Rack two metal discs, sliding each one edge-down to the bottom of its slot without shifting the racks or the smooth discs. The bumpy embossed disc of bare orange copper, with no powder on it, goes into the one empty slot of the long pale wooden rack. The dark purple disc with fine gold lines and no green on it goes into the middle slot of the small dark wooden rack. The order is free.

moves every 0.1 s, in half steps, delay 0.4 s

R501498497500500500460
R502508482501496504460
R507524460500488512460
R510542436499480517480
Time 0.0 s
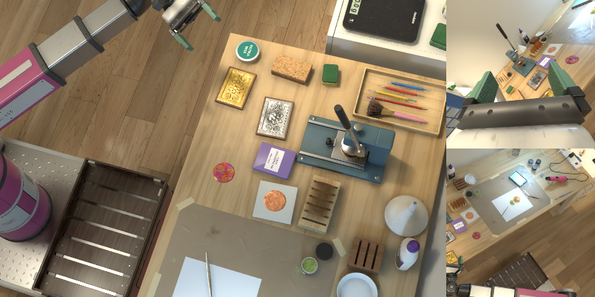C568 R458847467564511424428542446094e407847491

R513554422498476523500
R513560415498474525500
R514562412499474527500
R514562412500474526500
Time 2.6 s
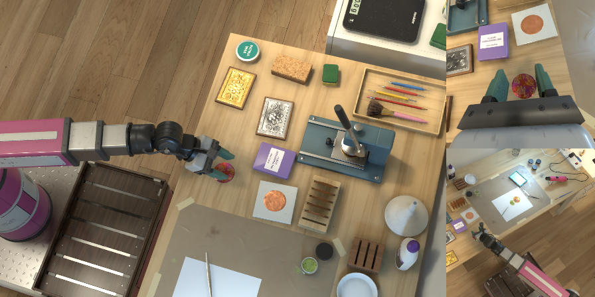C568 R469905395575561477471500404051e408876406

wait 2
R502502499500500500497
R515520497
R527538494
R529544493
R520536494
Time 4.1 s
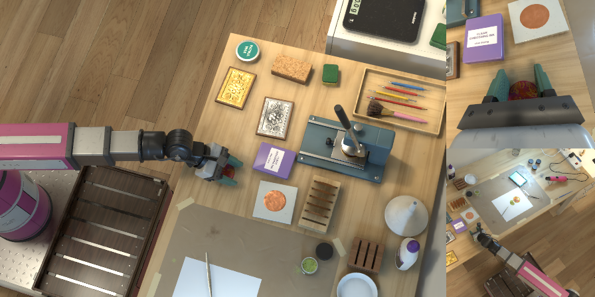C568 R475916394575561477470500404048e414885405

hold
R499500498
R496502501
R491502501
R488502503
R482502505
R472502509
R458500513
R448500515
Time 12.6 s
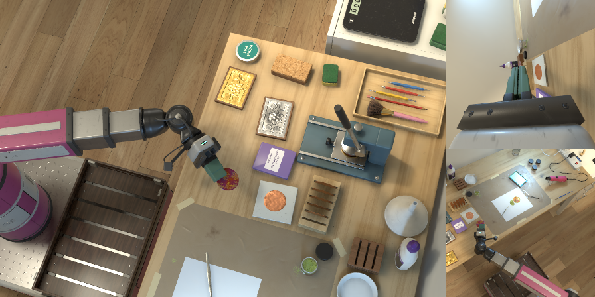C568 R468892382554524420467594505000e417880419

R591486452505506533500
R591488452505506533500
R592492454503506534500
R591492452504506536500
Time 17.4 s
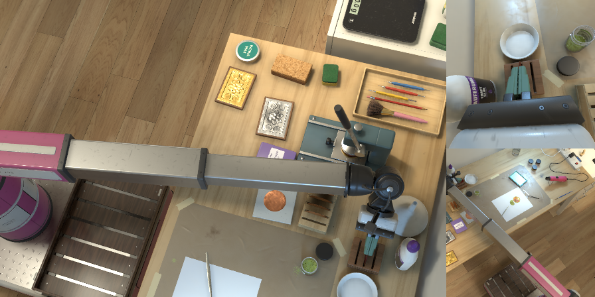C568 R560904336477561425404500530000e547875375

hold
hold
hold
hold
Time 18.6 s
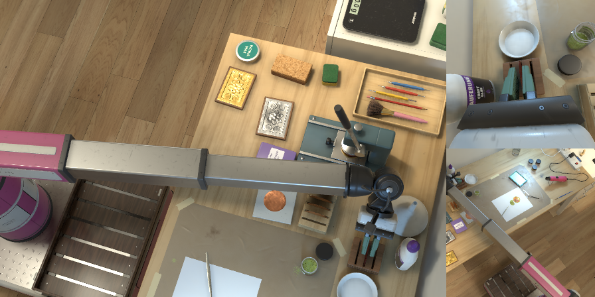C568 R560905336477561425404500529010e547876375

R504474514
R509450528500498500500
R508442531500490500500
R503452522500480500500
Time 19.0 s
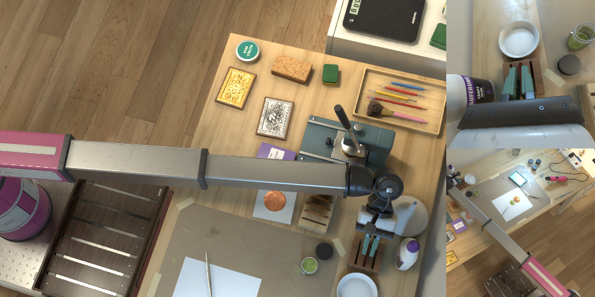C568 R560905336477561425404500530008e547876375

R495464515500470500500
R488474510500464500540
R484482508500462500540
R482484509500464500540
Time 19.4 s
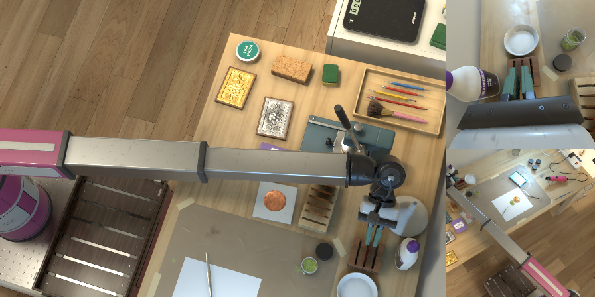C568 R561897341481561424403500525008e547869379

R480486513500464500500
R474488515500462500500
R470490517500462500500
R468492516500462500500
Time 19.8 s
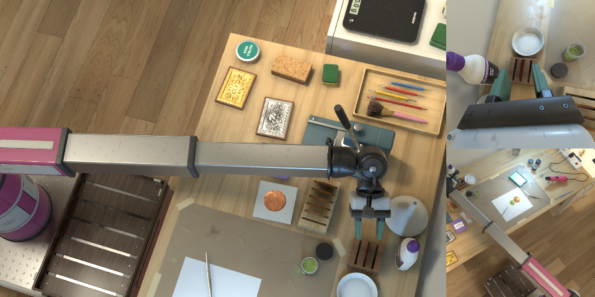C568 R559892343500561421400500499050e536864383

R464494519500464500500
R461496521500464500500
R459498525500462500500
R454500525500462500500
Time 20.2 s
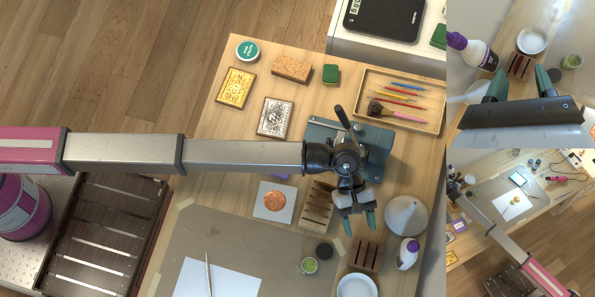C568 R553890347522561424404500473050e521862385

R450502526502464499500
R447504528502464499500
R443506530500462500500
R440508532500462500500
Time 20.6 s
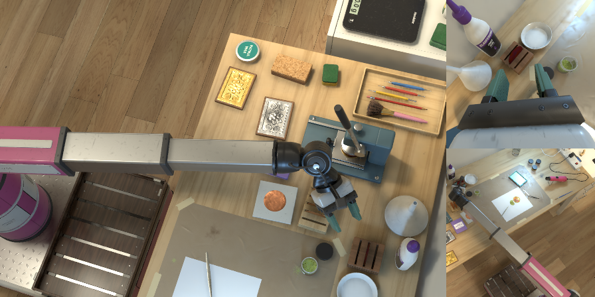C568 R545889351541561433415499447050e503861386

R436512534500464500500
R432514535500464500500
R429516537500462500500
R427518538500462500500
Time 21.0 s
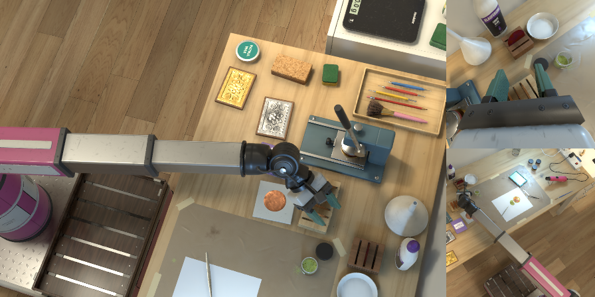C568 R533891358558561447432500426050e484863386

R425520539500464500500
R429520537500468500500
R445526526500476500500
R468530516501484502500
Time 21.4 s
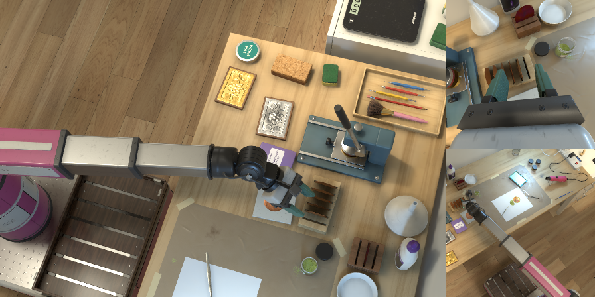C568 R519894366570561464455500411050e463866386

R487528506
R497520502
R500510500
hold
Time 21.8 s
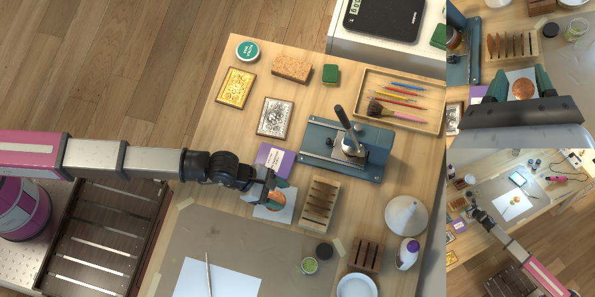C568 R506900372576561479474500403050e445870385

hold
hold
hold
R518520498500500500486
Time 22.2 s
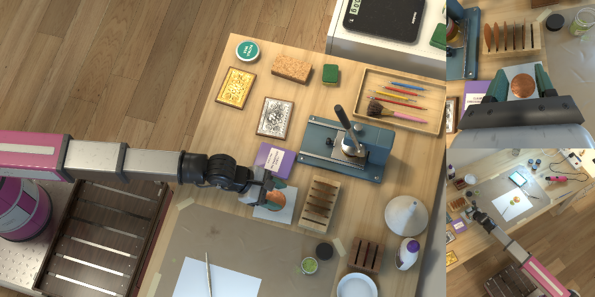C568 R505903373576562481476500403050e443874385

R536538496
R537542495
R526536495
R512528497
R504518499
R500508500
hold
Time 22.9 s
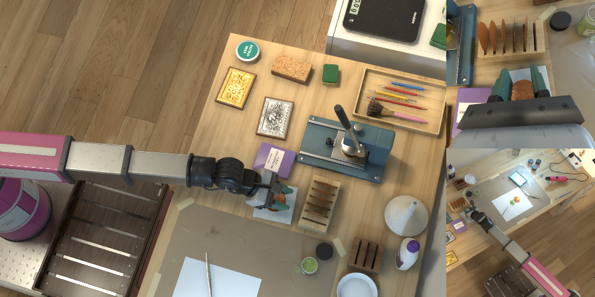C568 R510909372576562481476500403036e449879384

R499502498500500500500
hold
hold
R498500501
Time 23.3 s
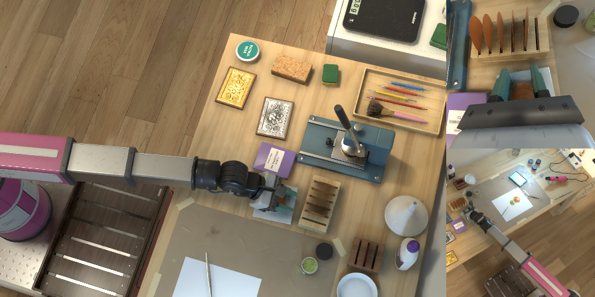C568 R512914372577561481476500403036e450883384

R494500502
R491500501
R488500500
R479500504
R468500506
R456500510
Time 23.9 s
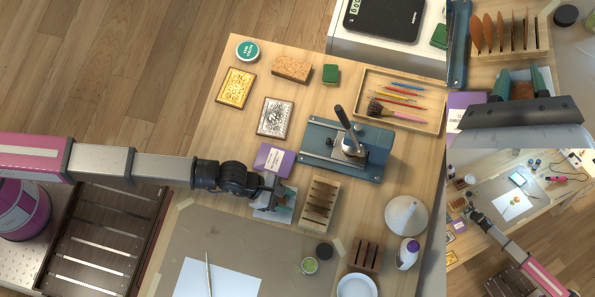C568 R511914372577561481476500403036e450883384

R448500512
R442500514
R439500513
R439500513
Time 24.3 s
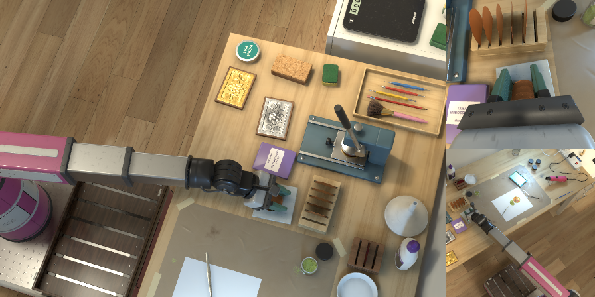C568 R507914373577561481476500403036e445883385

R441500512
R450500511
R462500508500500500520
R479498504
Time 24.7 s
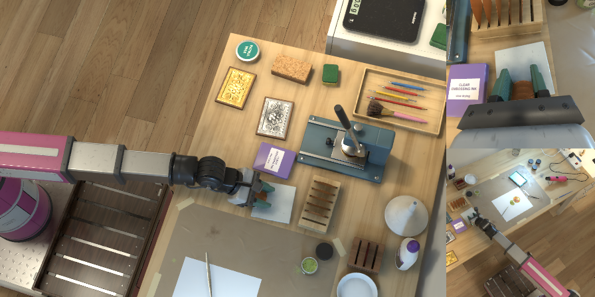C568 R496914376577561481476500403036e434883388

R493500500
hold
hold
hold
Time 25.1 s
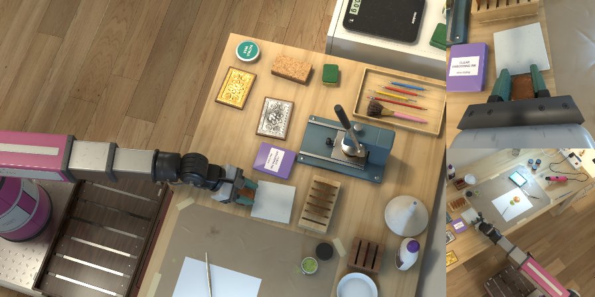C568 R485914379577561481476500403036e423884390

R508504497
R516508495
R516508495
R511504498
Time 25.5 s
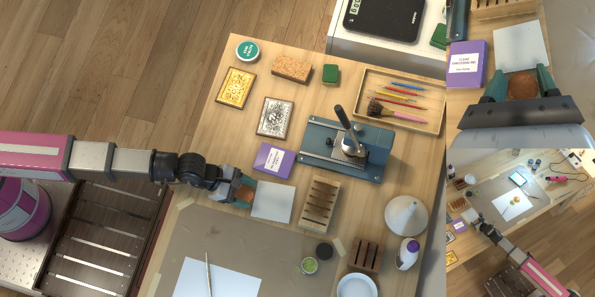C568 R484914379577561481476500403056e422884390

R506500498
hold
hold
hold
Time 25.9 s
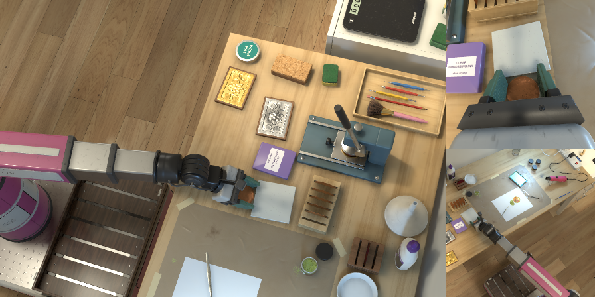C568 R486916378577561481476500403056e425885390

R500502500
R496502501
R491502501
R488502503
R479502504499506503500
R469502504499516503500
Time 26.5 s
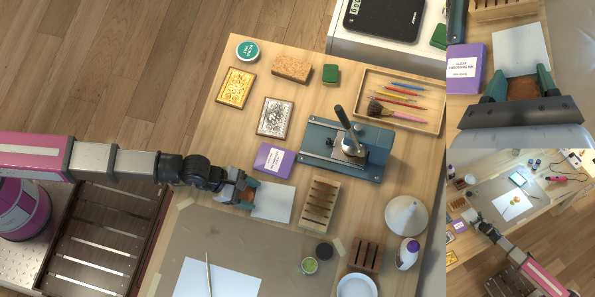C568 R487916378577561481476500403056e425885390

R457502507499522503500
R449502514501520502500
R442502521501514502500
R437502524
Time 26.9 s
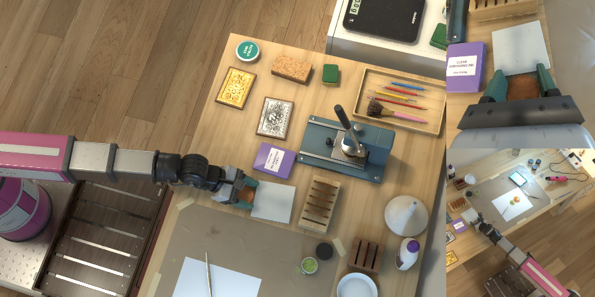C568 R485916378577560480474500403056e424885391

R434502527
R432502528
R434502527
R434502527
